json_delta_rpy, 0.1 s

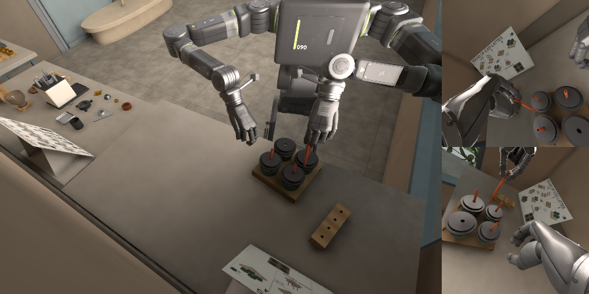R 431 -175 212, 0 0 -100, 70 71 1, 22, tips 15 28 125, 24 65 125, 6 66 125, -10 40 66, -21 39 60. L 447 30 269, 0 0 -100, -100 9 0, 0, tips 15 -39 124, 24 -56 126, 6 -52 125, -10 -40 64, -21 -39 58. Base. Camera 967 -59 847, -58 -24 -78, -28 96 -9

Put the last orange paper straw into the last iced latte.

{"left": {"position": {"x": -19.4, "y": -13.0, "z": 0.3}, "rotation": {"roll": 0.3, "pitch": 0.1, "yaw": -1.8}}}
